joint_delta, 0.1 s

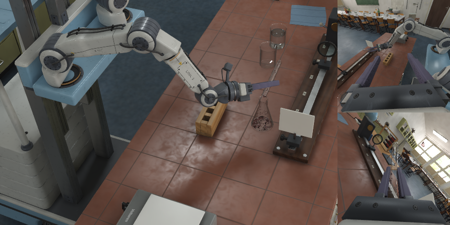R joints -11 66 82 -37 -56 161, 954 71 162, 75 66 -11, 57 -54 62, 18. L joints 65 6 109 52 112 54, 528 297 453, 41 -84 -36, -89 -46 7, 80. Torso joints 760. Camera 1315 -1310 1411, -36 63 -69, 90 42 -8

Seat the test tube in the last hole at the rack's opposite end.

R500500500500500500494
